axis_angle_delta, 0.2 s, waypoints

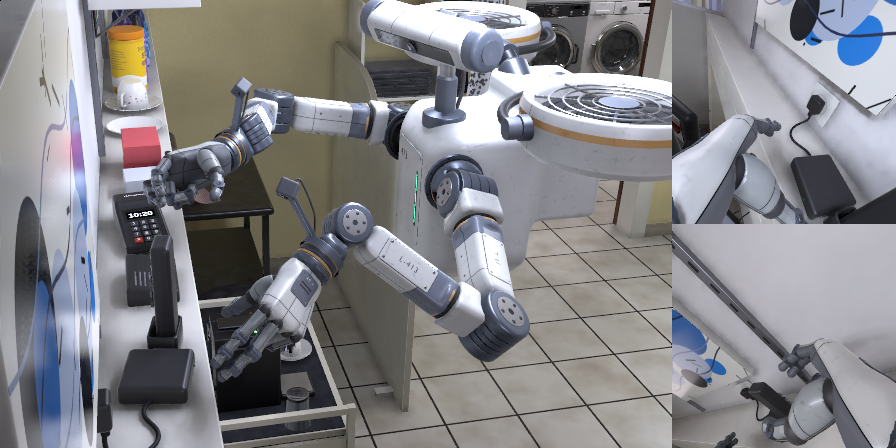R 520 246 189, 8 98 -19, 100 -7 4, 61, tips 15 9 124, 23 85 126, 6 85 126, -10 40 66, -22 39 60. L 495 456 78, 79 -14 -59, -17 -99 1, 96, tips 11 17 121, 22 -115 120, 4 -118 124, -10 -43 56, -22 -41 51. Camera 581 1404 684, -21 -88 -43, -97 23 2

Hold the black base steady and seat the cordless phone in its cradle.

right position: 0.0 0.0 0.0; gripper: 6.1; thumb: 0.0 0.0 0.0; index: 0.0 0.0 0.0; middle: 0.0 0.0 0.0; ring: 0.0 0.0 0.0; little: 0.0 0.0 0.0
left position: -1.3 0.3 0.9; rotation: -0.13 -0.99 -0.09 1.9; thumb: 0.1 0.0 0.0; index: 0.0 -0.1 0.0; middle: 0.0 0.0 0.0; ring: 0.0 0.0 0.0; little: 0.0 0.0 0.0
